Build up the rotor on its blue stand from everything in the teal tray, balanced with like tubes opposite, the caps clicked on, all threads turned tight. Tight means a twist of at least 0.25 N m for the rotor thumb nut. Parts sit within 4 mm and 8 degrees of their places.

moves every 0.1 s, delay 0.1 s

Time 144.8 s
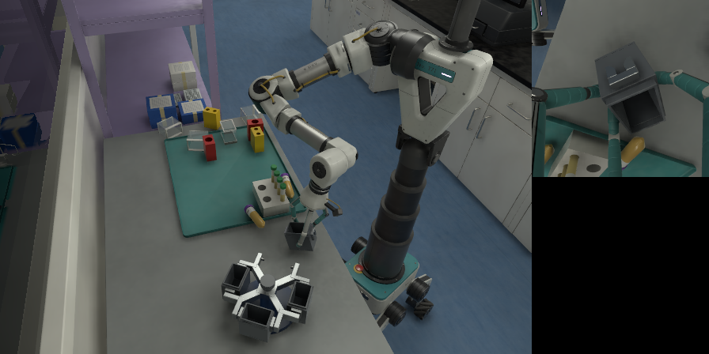C542 R527746460481598505407484467044t500477696i543522700m485498695e501668539

R502512500
hold
hold
hold
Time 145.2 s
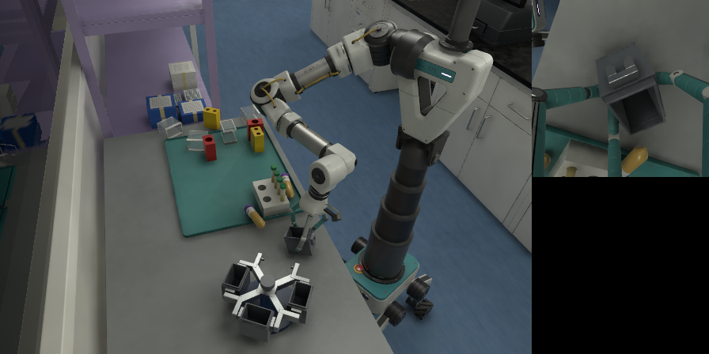C542 R527750460481598504407484467044t500477696i543522700m485498695e502670539

R501500500t500504499i484490498m506502499
Rt500499500i500499500m501500500
Ri501500500m499501500
Rt500498500i501501500m498502500
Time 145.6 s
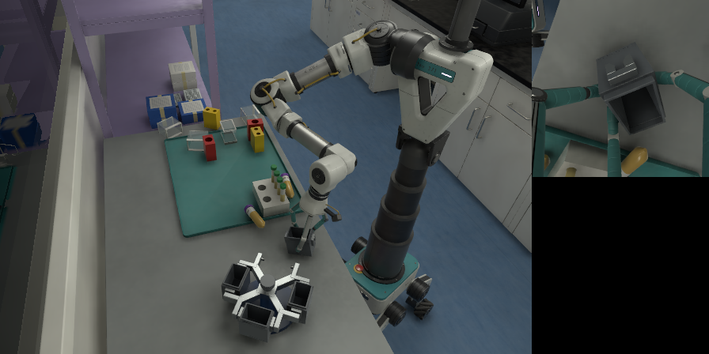C542 R527751460481598504407483467047t500476697i545523700m485497695e502671539

Rt500498500i500501500
Rt500497500i501501500m497502500
Rt500487502i506505500m488511503
Rt500481502i511508499m478520504
Rt500478502i513509500m475523504
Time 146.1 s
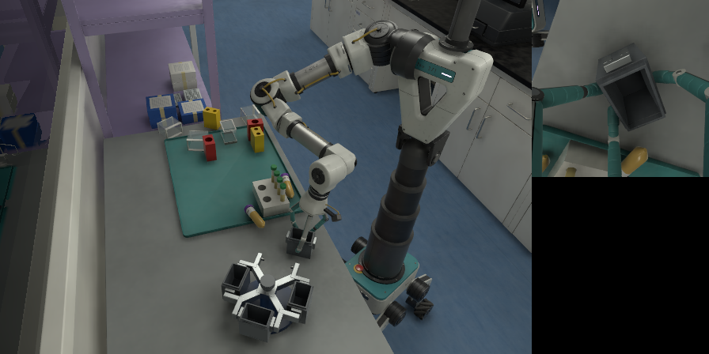C542 R527751460481598504407484467056t500470697i547525700m480501695e502671539

Rt500480501i514509500m477519502
Rt500486501i509506500m486512501
Rt500492500i503502499
Ri498499500m497503500
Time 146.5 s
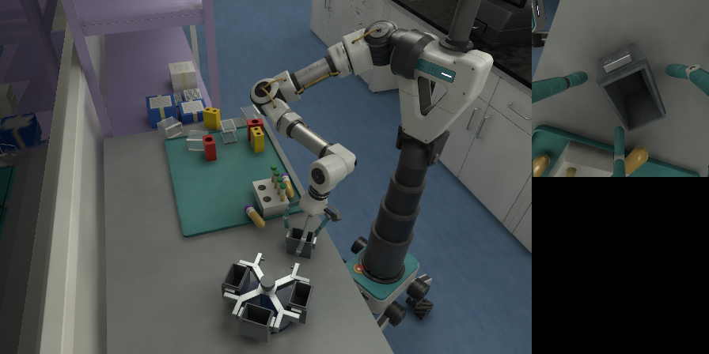C542 R527751460481598504407484467111t500444700i564536700m451527700e502671539

Ri497498500
Ri496498500
Ri496498500
Ri496498500
Ri496498500
Ri496498500
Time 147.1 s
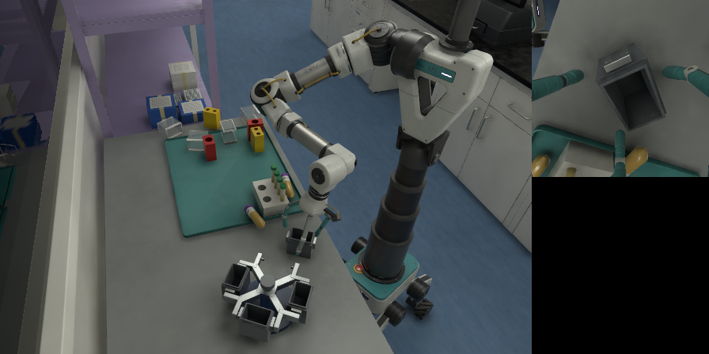C542 R527751460481598504407484467110t500441699i557533700m448529700e502671539

Ri496498500
R502490500i496498500
R502476500i496498500
R501463499500501499500t500505500i496498500m504498500e492482501
R501457498499503496500i496497500e490478503
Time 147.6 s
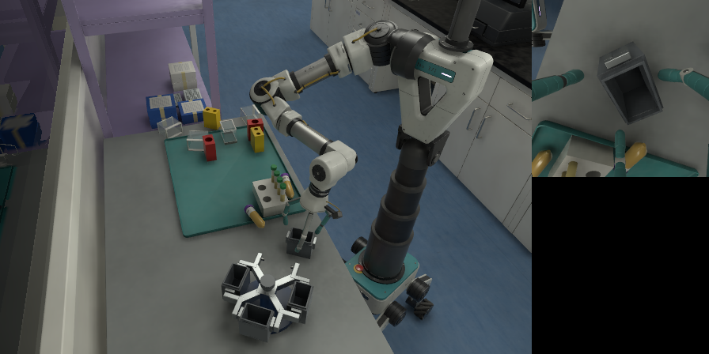C542 R527746460481598504407484467106t500441699i552530700m449529700e501670539

R501462498498507493500t500505500i496497500m504498500
R500473498497510489500t500501500i499500500m501500500
R500485498496511487500t500506500i493496500m507496500
R500494497497510489500t500501500i498499500m501499500
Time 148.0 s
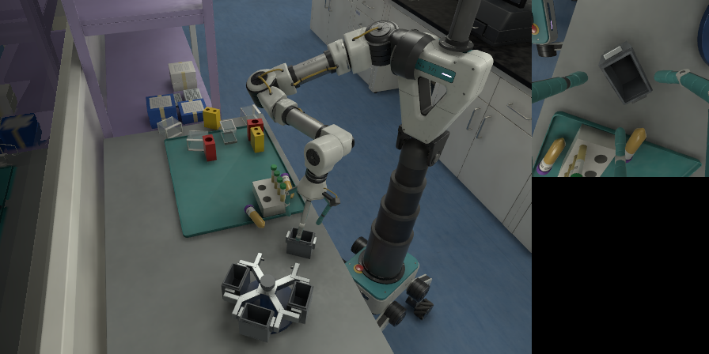C542 R528735460491600502403492475097t500446699i548528700m452527700e498663541

R501498498498507492500t500506500i492495500m507496500
Rt500497500i501501500m498501500
Ri502501500
hold
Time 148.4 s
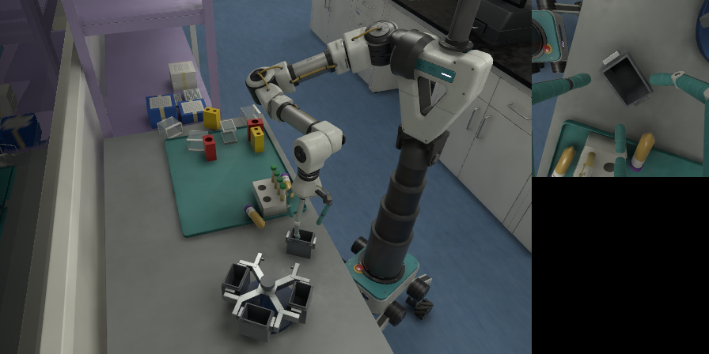C542 R528734459500600500401500483088t500449699i543525700m457525700e498663545

Rt500499500
hold
R502506500500498500500
R502517499499494500500
R503527499499493500500
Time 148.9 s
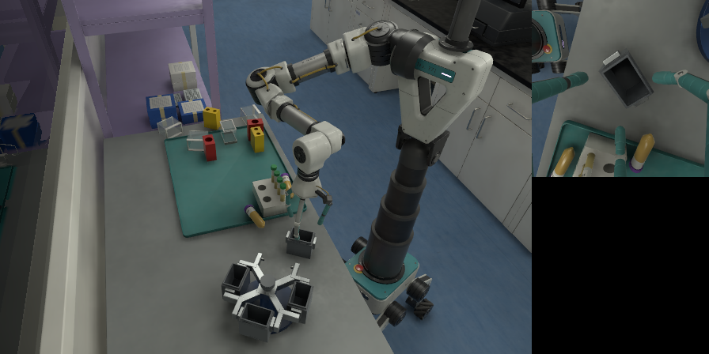C542 R528735459500600500402500482093t500447699i546527700m454526700e498663545

R502531499
R502526499
R501515500500499501500
hold
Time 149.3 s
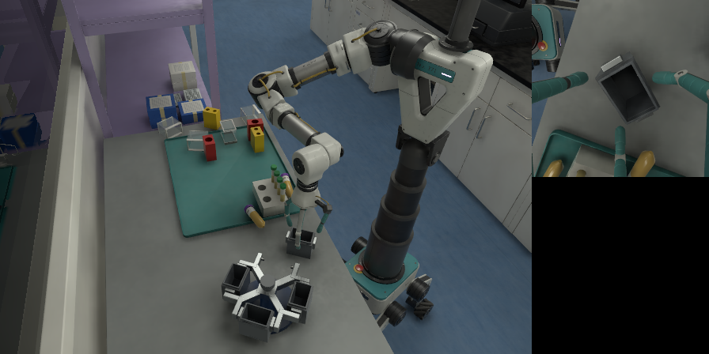C542 R529745458500600500403500477093t500447699i546527700m454526700e500668545

hold
Rt500505500i496497500m504498500
hold
Rt500505500i496498500m504498500
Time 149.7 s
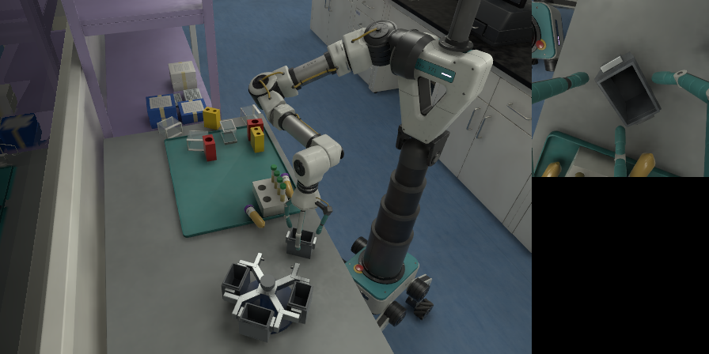C542 R529746459500600500403500476089t500449699i544525700m456525700e500668545

Rt500505500i495498500m504498500
Rt500505500i496498500m504498500
Rt500505500i496497500m504497500
Rt500505500i496497500m504497500
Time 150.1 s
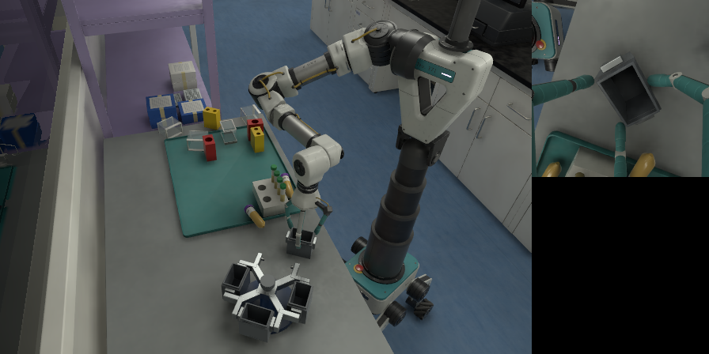C542 R529746459500600500403500476078t500456699i540523700m461523700e500668545

Rt500505500i500500499m504497500
Rt500505500i500501500m505498500
Rt500505500i501501500m505498500
Rt500499500m505498500
Rm505497500
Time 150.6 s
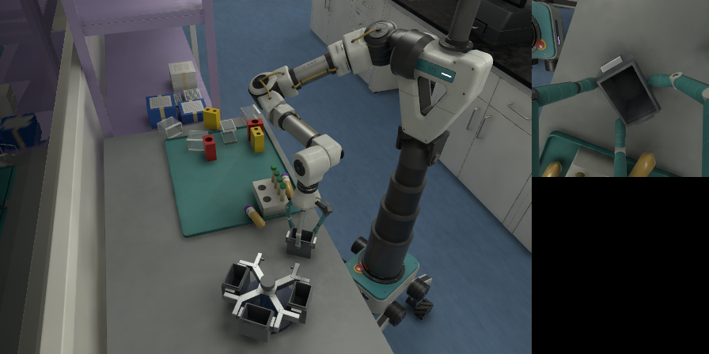C542 R529746459500600500403500476069t500462700i540523700m467519700e500668545

Rt500498500m505497500
Rm505498499
Rm506498499
Rt500505499i494496499m507497498
Rt500513498i484491498m516492496
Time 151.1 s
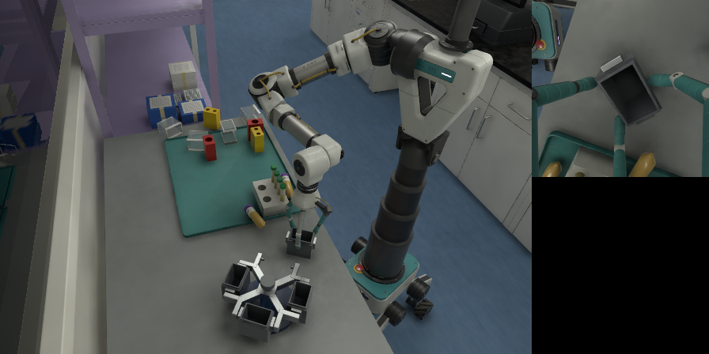C542 R528746459500600500403500476067t500460700i541523700m470516700e500668545

Rt500519496i475485495m524488493
Rt500517496i474485495m524489493
Rt500517496i470483493m523492493
R502490500t500513497m521497494
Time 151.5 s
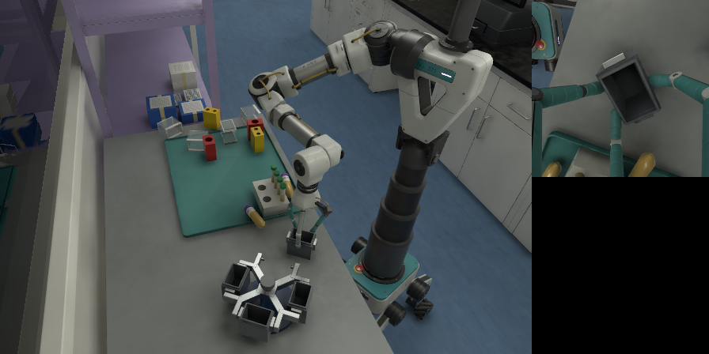C542 R529746459500600500403500476051t500472697i540523699m479504697e500668545

R501475500m519501496
R501456499t500510498i471480493m519504496e491479500
R501440499i472479493m519505496e489472498
R499433495i472478493m520506495e489469494
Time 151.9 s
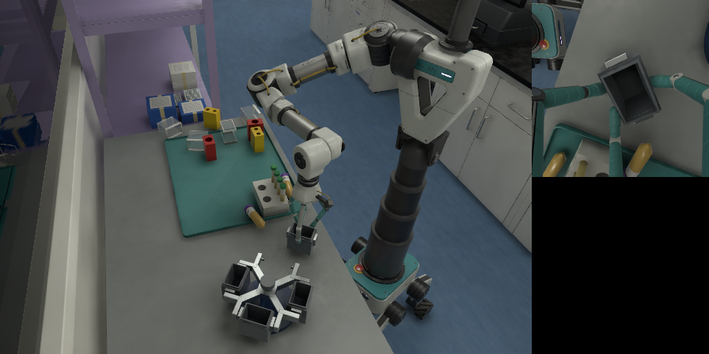C542 R529737459500600500403500476048t500475697i540525700m481503697e499666545

R494433489e490469488
R486444476500501500500t500509498i470480493m520505496e493473479
R476460461e497479469
R469475450501502500500t500508498i467482493m519505496e501485463
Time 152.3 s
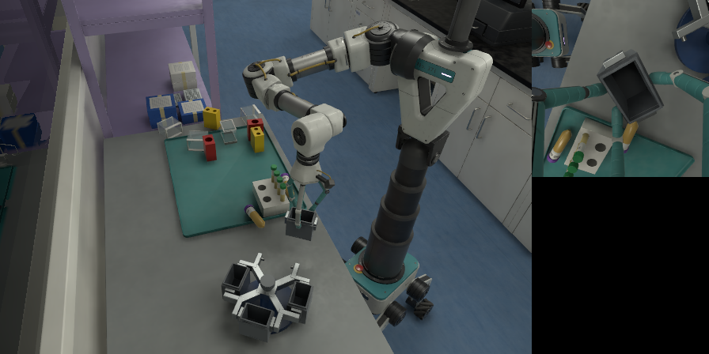C542 R525716454500600499403499476048t500475697i543522700m483505697e496655541

R465485445e505489458
R468489449500502500500e506490461
R474491458m519506495
R483493472t501506498i467482492
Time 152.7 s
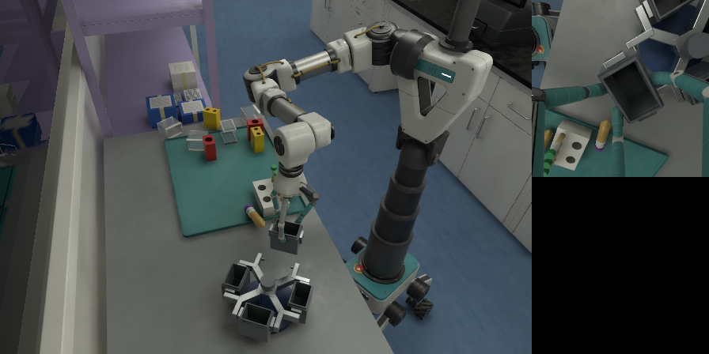C542 R514711436501600501402501478048t500476697i543523700m483506697e497651526

R492495486t500509498i466482493m516494494
hold
hold
Ri469481493m517501496
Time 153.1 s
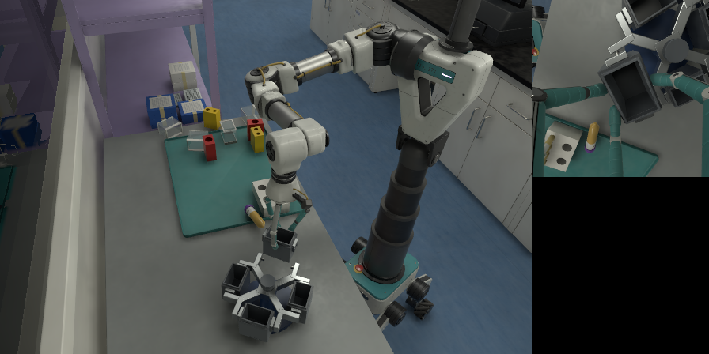C542 R510710430500600501402500479047t500476697i541524700m482501696e498649520

Ri471479493m518504496
R500505500499498500500
R498517501498494500500t500510497i472478492m519504495
R497533502497492499500
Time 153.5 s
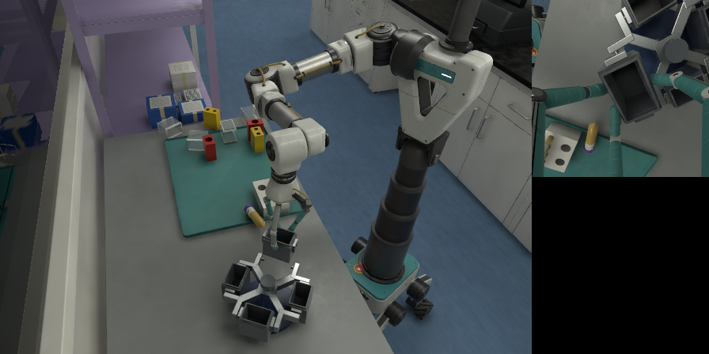C542 R510712430500600500403500477047t500476697i542523700m483502696e498650521

R498545502497492499500
R499548501t500509498i468480493m517503496
R501543501499497500500
R502535500e504514502
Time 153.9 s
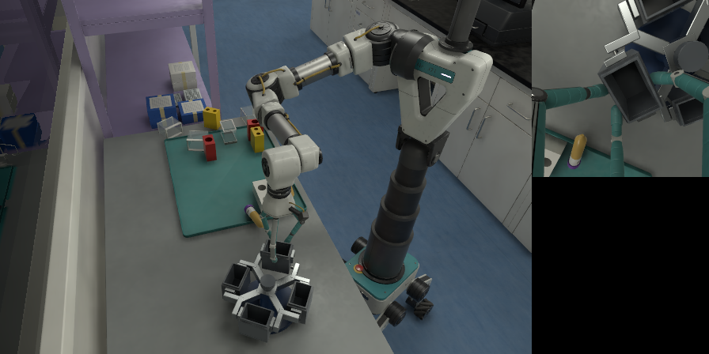C542 R509727431502600497405501470046t500477697i544523700m484503696e499657524

R502527500e503509501
R502519500m517504496
R502510500
Ri470478493m518509497
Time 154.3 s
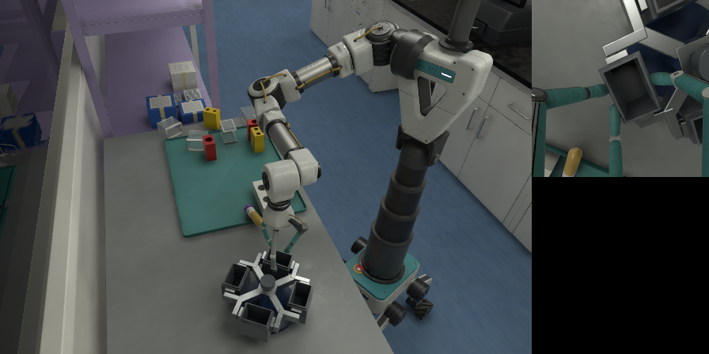C542 R509737431501600497405501469045t500478697i542524700m484501696e501661524

hold
Rt500507498i470477493m519509496
hold
R501500499t500503499i485488498m508501498
Rt500500501i500501500m500500501
Rt500499500i501501500m499501500
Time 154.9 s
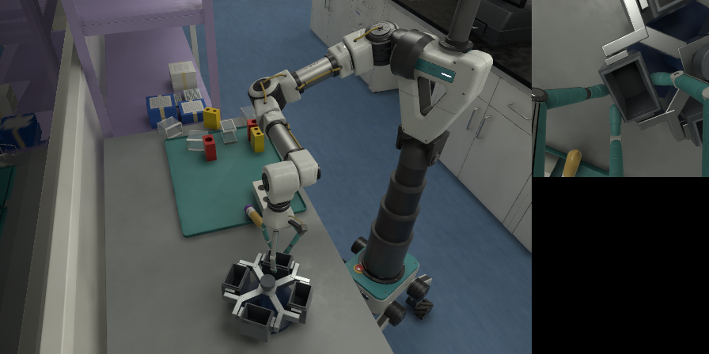C542 R509737431502600497405501469046t500478696i543524700m483501697e501661524

Rt500499500i501501500m499502500
Rt500498500i502500500m498503500
Rt500497500i502501500m498503500
Rt500485502i507504500m488513502
Rt500475502i511507500m475522502
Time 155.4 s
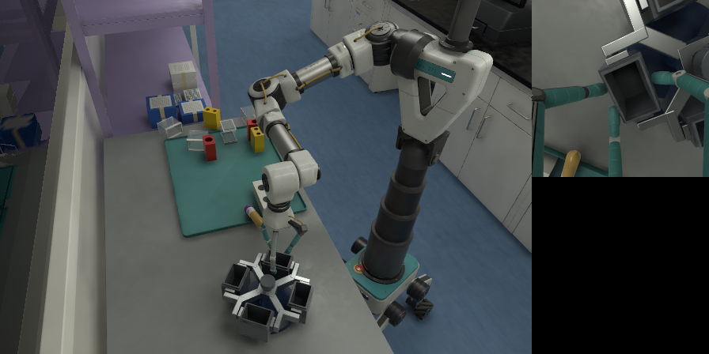C542 R509737431502600497405501469052t500474697i545525700m480502697e501661524

Rt500476502i512508500m468527501
Rt500488500i507504499m482515500
R502498500t500497500i501501499m497504500
Ri498499499m505497501
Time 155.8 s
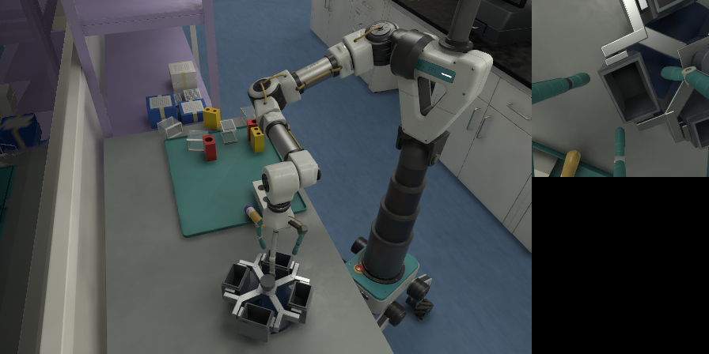C542 R509737430502600497405501469104t500448699i558533700m450528699e501661524

Ri497498500
Ri497498500
Ri496498500
R501499500i496498500
Ri496498500
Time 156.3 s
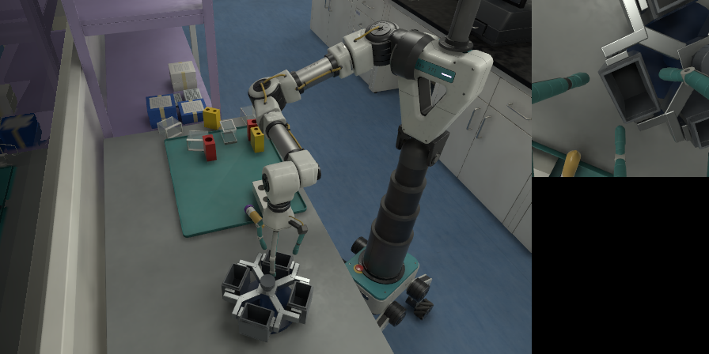C542 R509737430502600497405501469097t500448699i553531699m455525700e501661524

Ri496498500
Ri496497500
Ri496497500
R501491501i496497500
R501476503
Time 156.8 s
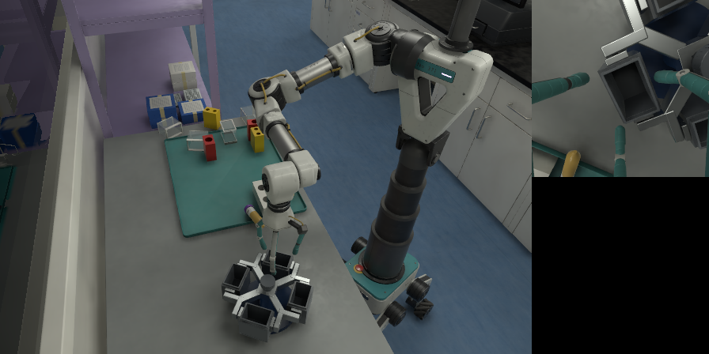C542 R509737430502600497405501469092t500448699i548527699m455525700e501661524

R500466513500503500500t500506500i496498500m505497500
R499465530500509500500t500511500i492496500m510495500
R496475548501515500500t500512500i489494500m510494500
R495486560501518500500t500505500i490495500m504498500
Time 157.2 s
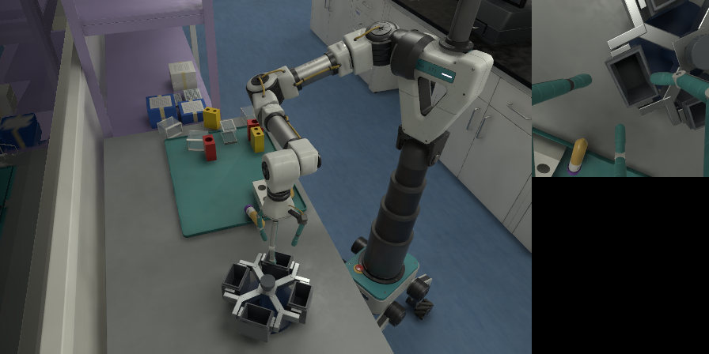C542 R508728434501600497404500472081t500454699i542524699m460523700e499658528

R494494565501519499500t500504500i496498500m504498500
R494499567501519499500i498499500m503498500e496494566
R494499567501519499500t500509499i491495498m512493498
R494500567501519500500t500502500i497498500m503498500
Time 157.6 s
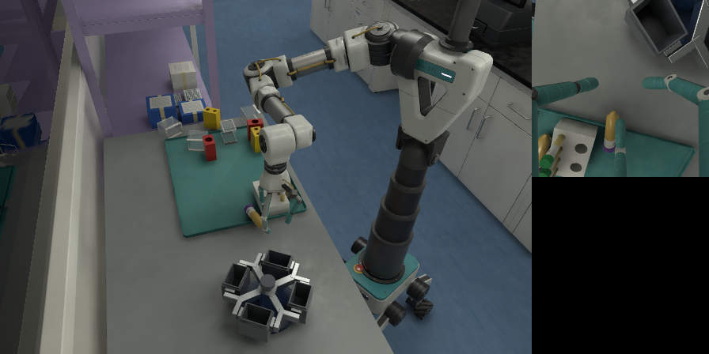C542 R506725456501600497400501494064t500462699i534520699m467519700e496657550

R494499566501520500500t500499500i501500500m498501500
R494500567501520500500t500496501i504502501
R494499567501519499500
R494499567501519499500
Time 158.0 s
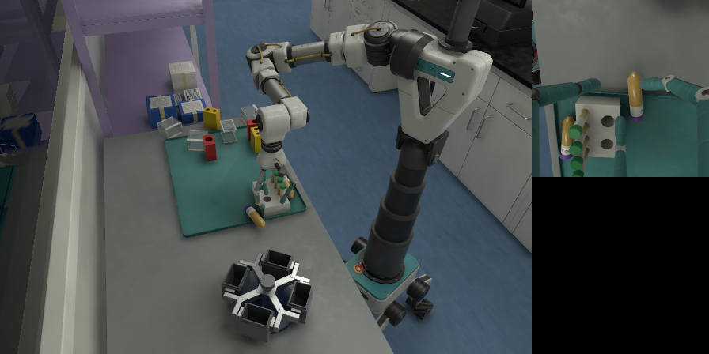C542 R503725479500600497402501518060t500463699i532518699m468518699e498653573

R495499567501519499500
R494499566501520500500
R495500566501519500500
R494500567501519500500
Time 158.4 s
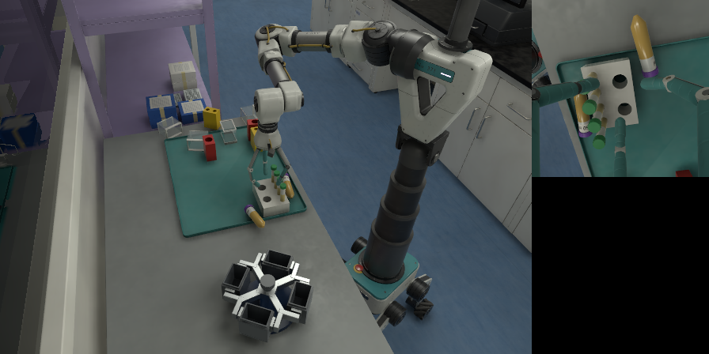C542 R500726503500600497409501540061t500463700i532518699m468518699e505645596

R494499567501519500500
R494499567501520499500
R495500566501520499500
R494502566501519500500
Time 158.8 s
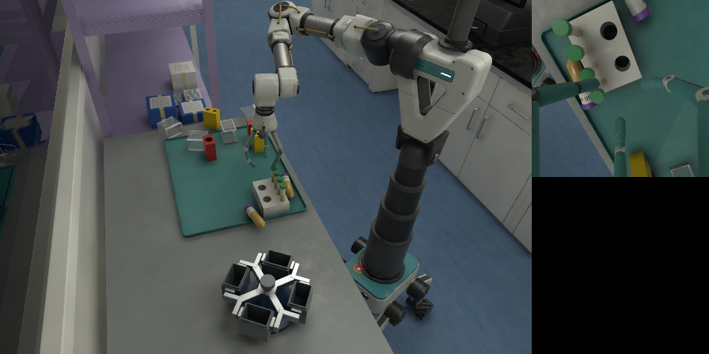C542 R497726527500600498420501561061t500463700i532518699m468518699e517632615

R494503567501519500500e543462534
R493504567501519500500
R494504567500520500500
R494505567501520500500
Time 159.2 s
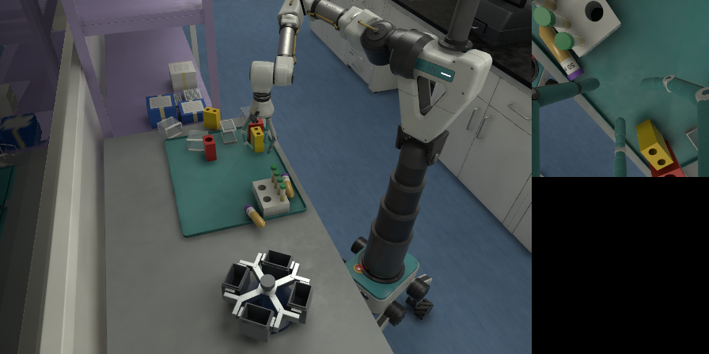C542 R495727550500600499437501577062t500463700i532518699m468518699e531619627

R494505566501519500500
R494505565501519500500
R495504559501517500500e527482510
R496503549501514500500e520489507
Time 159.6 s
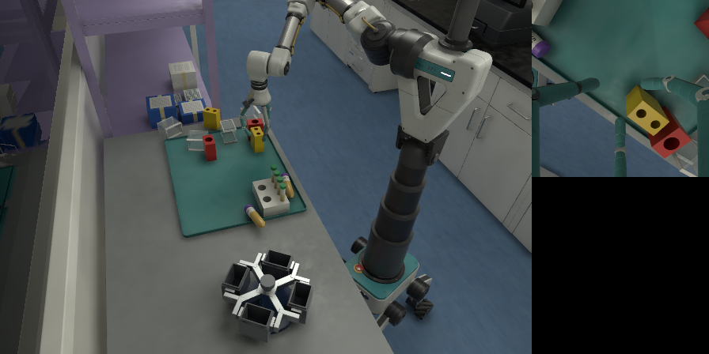C542 R492729573500600499457501590062t500463700i532518699m468518699e544608633

R497502532501510501500
R498500516
hold
R501499500500500500500
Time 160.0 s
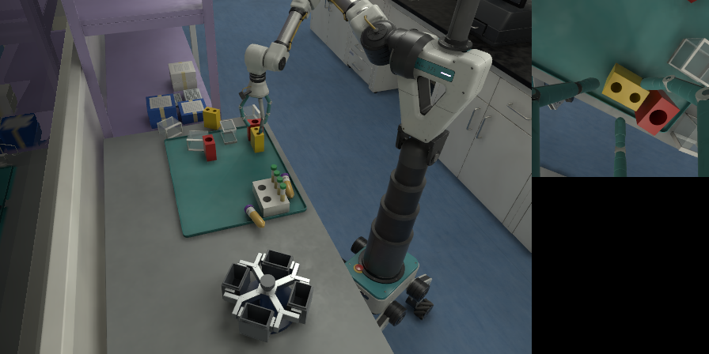C542 R490731587500600500470500595062t500463700i532518699m468519699e549605635

hold
hold
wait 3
R500499498
hold
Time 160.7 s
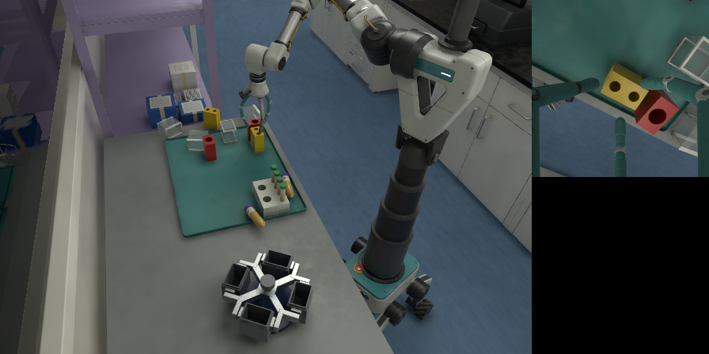C542 R490731587500600500470500595062t500463700i532518699m468519699e550605635

hold
hold
hold
R502510500
R502521500
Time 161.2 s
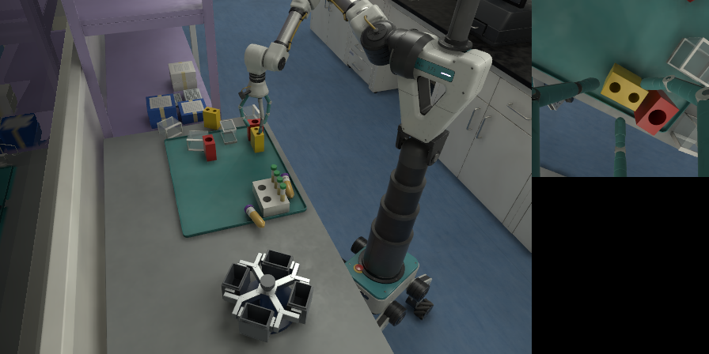C542 R490731587500600500470500595062t500463700i532518699m468519699e549605635

R502527500
R501524500501500500500
R502514500
R502506500
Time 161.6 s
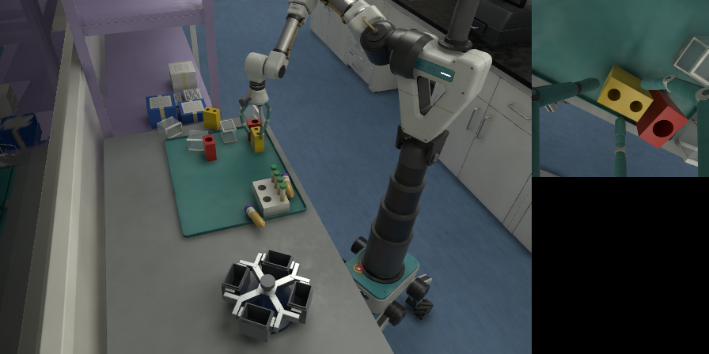C542 R490740587500600500469500595062t500463700i532518699m468519699e545608634

R501500500500500500500
R501499499t500503500i498499500m502499500
Rt500505500i496498500m504498500
Rt500505500
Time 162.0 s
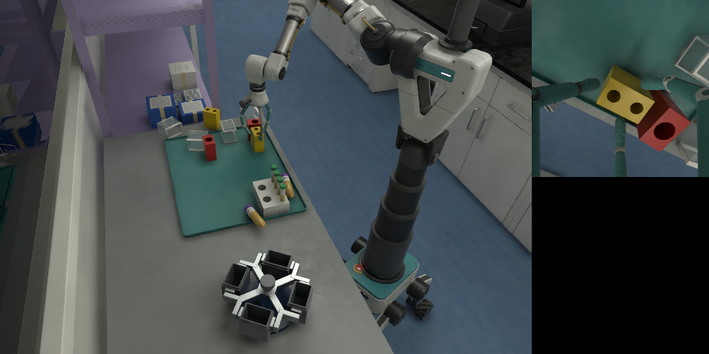C542 R490740587500600500469500595059t500464700i531518699m468518699e544608633

Rt500505500i496498500m504498500
Rt500505500i496498500m504498500
Rt500505500i496498500m504498500
Rt500505500i496498500m504498500
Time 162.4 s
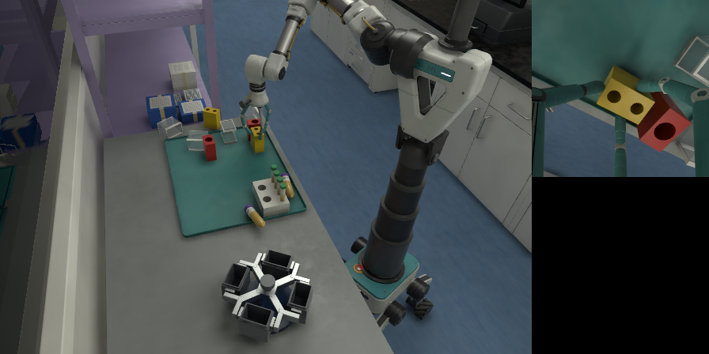C542 R490740587500600500469500595048t500470700i526515699m473515699e544608633

Rt500499500i496498500m504498500
Rt500504499i496498499m504498499
Rt500511497i487492496m513493496
Rt500519495i478487493m522488493
Rt500520494i475486491m525486491
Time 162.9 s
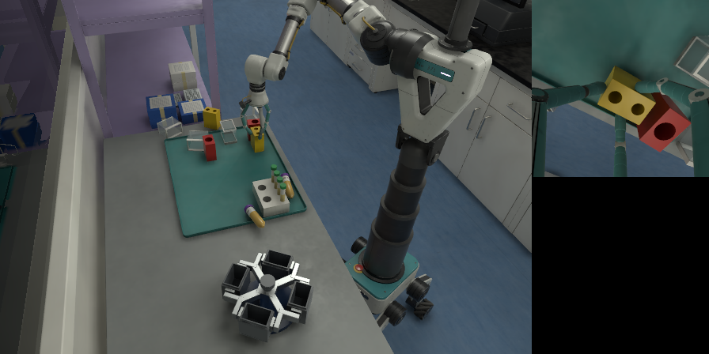C542 R490740587500600500469500595042t500474699i524514699m476514699e544608633

R501496500
R501484500t500517495
R501467499
R501449499i475487491e523486507
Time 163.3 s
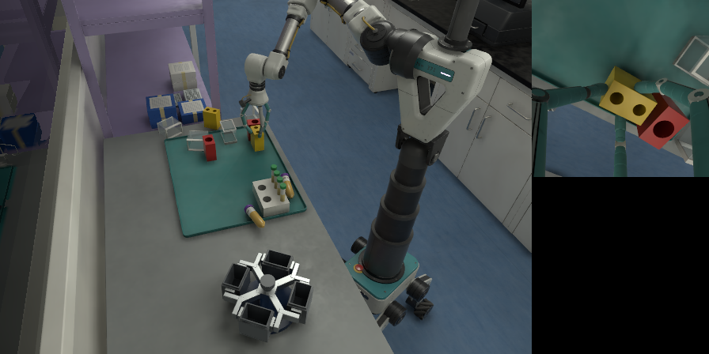C542 R490738587500600500469500595040t500476698i524514699m476514699e545608633

R502439497e527485508
R502437487500498500500e522489506
R503443474500496500500e510495502
R504458456500493500500m525488491
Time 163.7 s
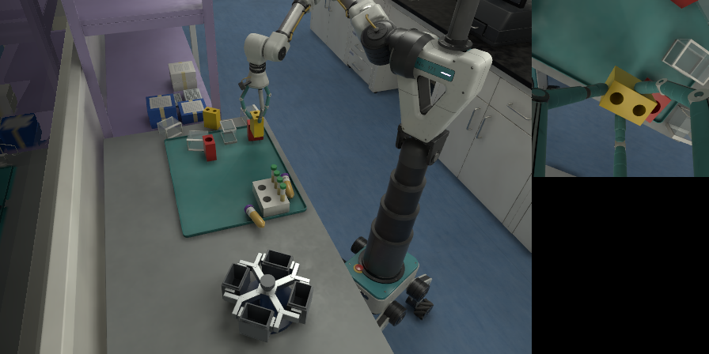C542 R490718585499600500468500595039t500476698i523514699m476513699e554602636

R504473444501491500500
R504485435501489500500
R504490433500489500500
R505491432500489500500
